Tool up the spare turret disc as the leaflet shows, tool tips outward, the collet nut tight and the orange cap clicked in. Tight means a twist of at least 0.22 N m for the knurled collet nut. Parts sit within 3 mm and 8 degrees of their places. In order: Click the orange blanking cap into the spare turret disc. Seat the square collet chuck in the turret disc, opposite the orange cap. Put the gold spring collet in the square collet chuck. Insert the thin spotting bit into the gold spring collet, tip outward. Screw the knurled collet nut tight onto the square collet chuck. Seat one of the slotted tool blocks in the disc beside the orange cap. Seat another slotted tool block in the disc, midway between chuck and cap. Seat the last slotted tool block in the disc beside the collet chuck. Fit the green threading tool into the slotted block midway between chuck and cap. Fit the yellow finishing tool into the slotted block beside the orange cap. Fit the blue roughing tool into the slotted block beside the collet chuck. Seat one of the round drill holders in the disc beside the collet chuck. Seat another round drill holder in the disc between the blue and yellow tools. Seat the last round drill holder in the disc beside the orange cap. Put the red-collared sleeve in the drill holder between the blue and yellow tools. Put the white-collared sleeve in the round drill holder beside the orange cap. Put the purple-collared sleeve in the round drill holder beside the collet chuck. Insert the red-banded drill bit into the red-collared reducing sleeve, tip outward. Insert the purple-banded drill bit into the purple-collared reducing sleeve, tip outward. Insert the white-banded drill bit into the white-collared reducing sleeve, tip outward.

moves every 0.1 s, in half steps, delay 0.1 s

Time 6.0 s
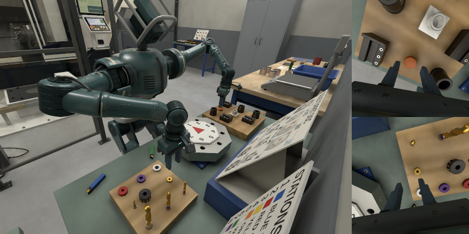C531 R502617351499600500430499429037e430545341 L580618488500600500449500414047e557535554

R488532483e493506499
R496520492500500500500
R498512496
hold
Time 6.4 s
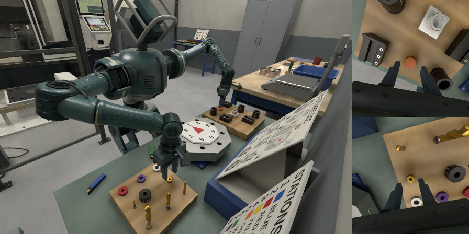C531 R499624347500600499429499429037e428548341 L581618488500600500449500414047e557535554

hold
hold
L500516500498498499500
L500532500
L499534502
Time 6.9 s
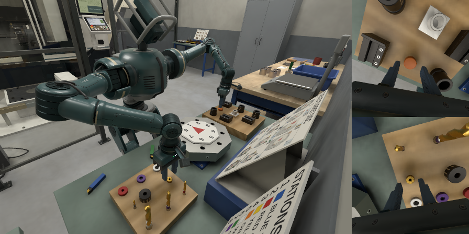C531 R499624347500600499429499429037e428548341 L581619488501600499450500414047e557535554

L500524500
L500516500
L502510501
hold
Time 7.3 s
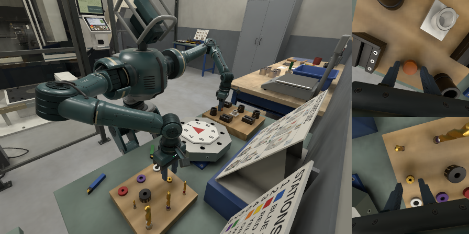C531 R499624347500600499429499429037e428548341 L581625488501600499450500413047e559536552

hold
hold
L498500499500500500460
L498500499500500500460
L500500500500500500460
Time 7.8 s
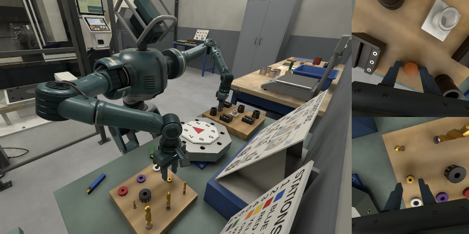C531 R499624347500600499429499429037e428548341 L581626488501600499450500413043e559536552

L500500500500500500466
hold
hold
L500490500
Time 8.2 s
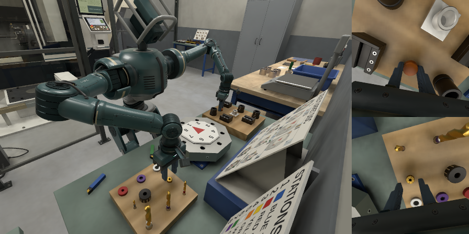C531 R499624347500600499429499429037e428548341 L581626488501600499450500413031e559536552

L500470500
L498450493500498500500
L497434482500496500500
L492432455502494501500
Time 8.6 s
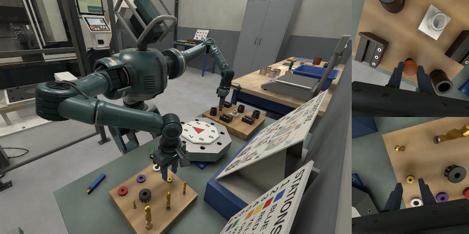C531 R499624347500600499429499429037e428548341 L580618487501600499451499413031e557535553

L483442422502492501500
L476462399502490501500
L471478385500488500500
L471492379498488499500e524470383
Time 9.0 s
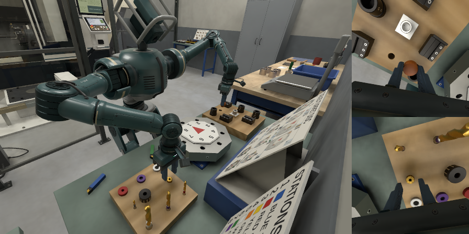C531 R499624347500600499429499429037e428548341 L577607470500600501457501410031e560523539

L469500378497488500500e526498388
L470504381497488500500e524516396
L473504386497490500500e519526403
L475502393497490500500e528558420
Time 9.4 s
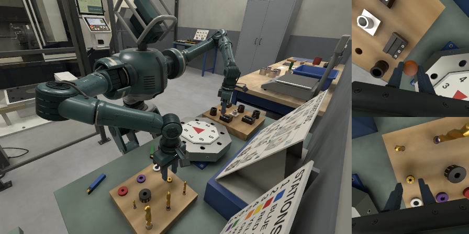C531 R499624347500600499429499429037e428548341 L570607444501600501465501406031e566521515

L479502411497492500500e537590445
L490502451497494500500e526568474
Le508524496
hold
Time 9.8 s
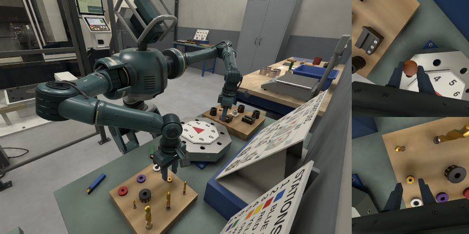C531 R499624347500600499429499429037e428548341 L567607429500600500469500405031e572534502

hold
hold
L506486512
L511472532e495478532
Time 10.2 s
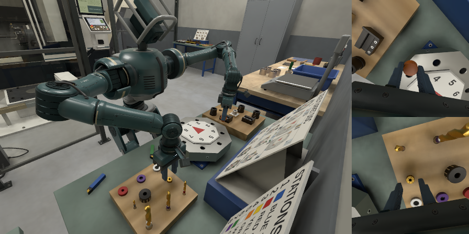C531 R499624347500600499429499429037e428548341 L567607429500600499469499405031e572534502

L520474565e493474563
L531486596e489476591
L536496616502500501500e485488608
L538500622e477494615
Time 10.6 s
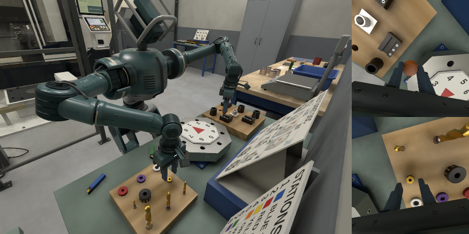C531 R499624347500600499429499429037e428548341 L572602445500600499469499405031e570530516

L540504626e473512617
L540506626e469536619
L540506626e464556615
L540506626e457572612
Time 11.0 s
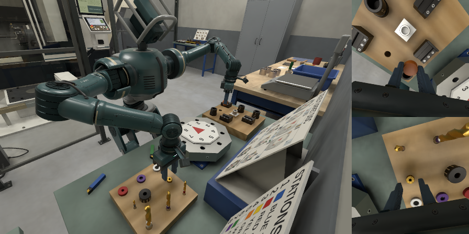C531 R499624347500600499429499429037e428548341 L580603472500600499469499405031e564533541

L540504626e451584599
L541506625
L537508611504498498500
L530510591
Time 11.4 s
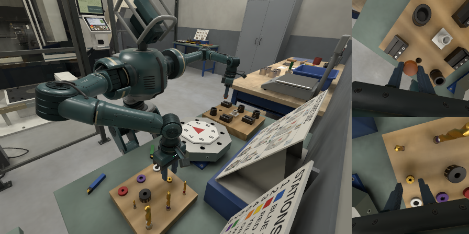C531 R499624347500600499429499429037e428548341 L588604499500600498469498405031e553551564

L521510563
L513512538
L507512521
L504508511
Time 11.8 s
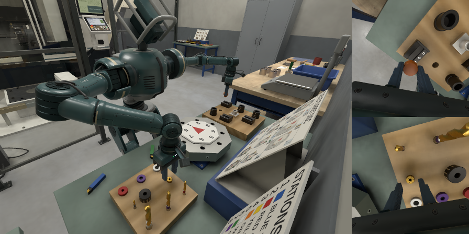C531 R499624347500600499429499429037e428548341 L591607510500600499470500405031e546564570

L502504504
L502502501
hold
hold
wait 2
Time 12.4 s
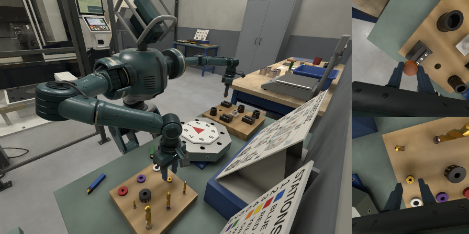C531 R499624347500600499429499429037e428548341 L591608511500600500470500405031e546565570

hold
Le500514497
hold
Le504518495
R500502500 Le502530494
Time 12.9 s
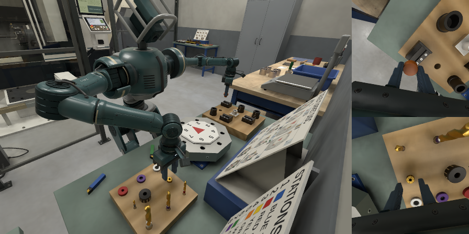C531 R499624347500600499429499429037e428547340 L591607511501600500470500405031e546566570

Le502538491
Le503532490
Le503542487
Le503536487
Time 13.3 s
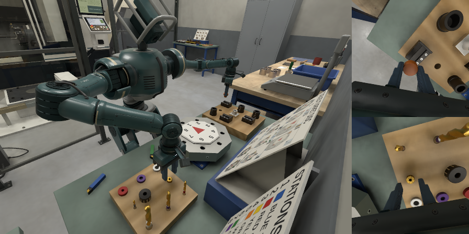C531 R499624347500600499429499429037e428548341 L591608511500600500470500405031e546576567

hold
hold
L493500487e505476504
L486502473e508454506
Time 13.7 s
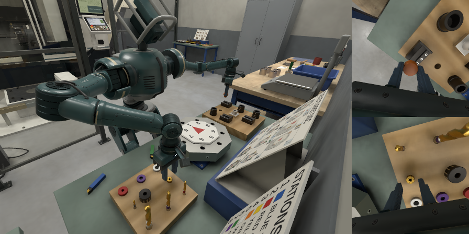C531 R499624347500600499429499429037e428548341 L591608511500600500470500405031e547578567

L487502472e508448506
L490500477e506454505
L493500487e503464502
L495500491499502502500e503476500
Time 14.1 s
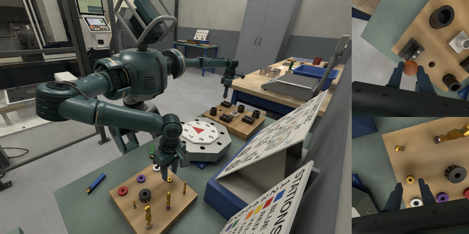C531 R499624347500600499429499429037e428548341 L589608506501600500470500405031e548568568

Le500484503
hold
hold
hold
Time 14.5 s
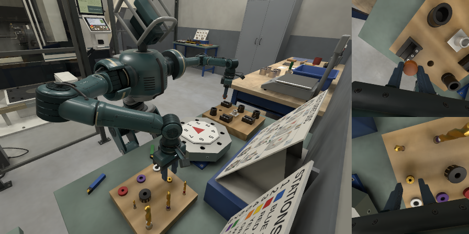C531 R499624347500600499429499429037e428549341 L588608505500600500469500405031e549564568

hold
Le500512500
Le502534494
Le503552490
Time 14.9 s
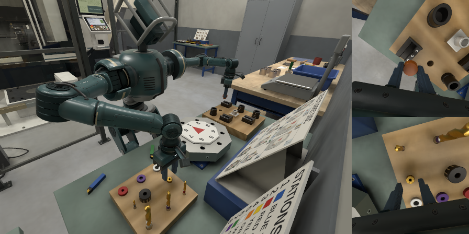C531 R499624347500600499429499429037e428549341 L588608505500600500469500405031e549565568

Le503556487
Le502560484
Le503562477
Le502546481
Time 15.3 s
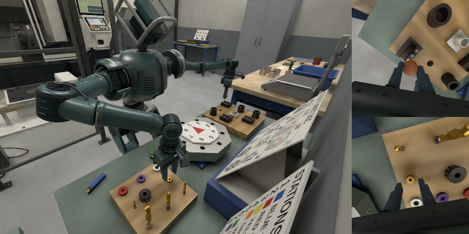C531 R499624347500600499429499429037e428549341 L588608505500600499469500405031e549577565

hold
hold
hold
L494502485e507486498
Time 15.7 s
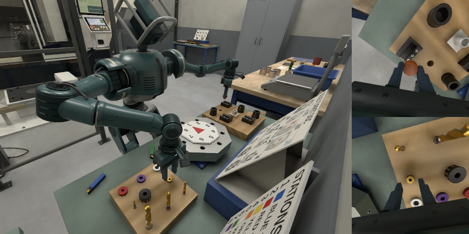C531 R499624347500600499429499429037e428549341 L588608505500600500469500405031e550583563

L487504469e512472497
L483504461e516476492
L482504458498498499500e518492484
L486502466e514500486
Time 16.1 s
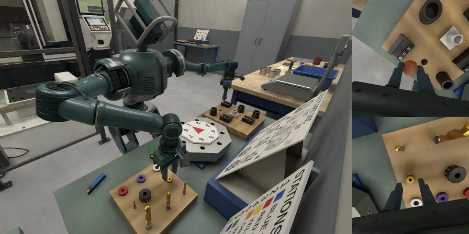C531 R499624347500600499429499429037e428548341 L586609498500600500469500405031e552579562

L490502477e510502487
L496502486e506500492
L496502492e503496500
Le502494501
